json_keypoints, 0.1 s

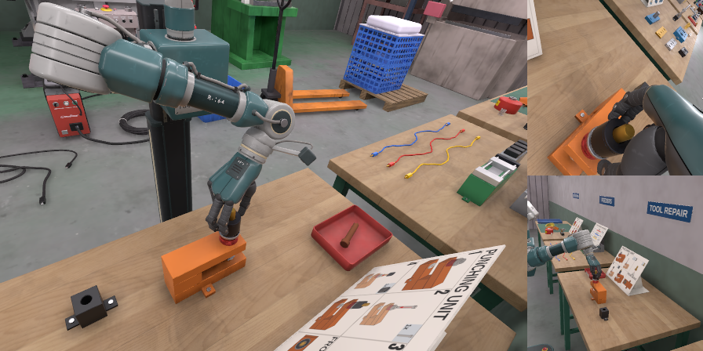R 497 -83 155, -1 -2 -100, 30 -95 1, 48, tips 13 16 124, 24 79 125, 6 79 125, -10 42 56, -22 41 51. Base. Camera 831 -312 593, -59 52 -61, 57 81 14
{"arm": {"points": [498.1, -80.6, 274.5, 487.1, -50.2, 154.1, 507.3, -115.1, 155.0], "thumb": [12.5, 16.2, 123.7], "index": [23.9, 78.9, 125.1], "middle": [5.9, 79.4, 125.0], "ring": [-9.9, 42.5, 55.9], "little": [-22.0, 41.5, 51.0]}, "base": [0.0, 0.0, 0.000]}

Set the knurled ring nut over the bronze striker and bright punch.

{"arm": {"points": [499.0, -81.1, 274.0, 480.9, -51.6, 153.7, 513.6, -115.0, 154.4], "thumb": [14.3, 14.5, 123.7], "index": [23.8, 80.7, 125.2], "middle": [5.9, 80.7, 124.9], "ring": [-9.9, 41.5, 59.9], "little": [-22.0, 40.5, 55.0]}}
